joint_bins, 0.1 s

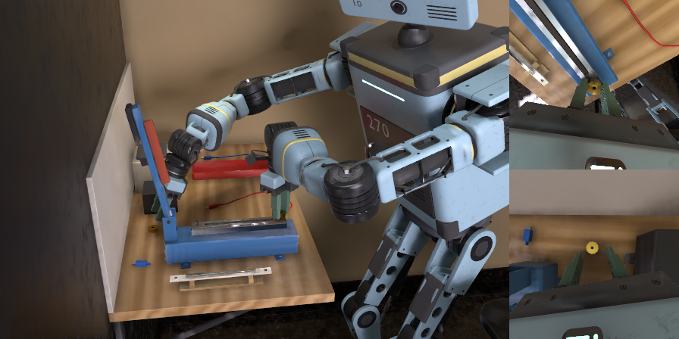R joints 82 39 -78 76 -125 61 42, 643 -283 55, 43 0 -90, -1 -100 0, 44. L joints 91 3 -90 97 -107 91 31, 366 -71 108, 0 0 -100, -89 -46 0, 25. Torso joints 473. Base. Camera 875 1023 811, -33 -84 -44, -93 38 -1

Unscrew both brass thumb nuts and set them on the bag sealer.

126 124 128 120 127 124 126 95 131 128 125 128 131 124 86 91 128 128 128 128
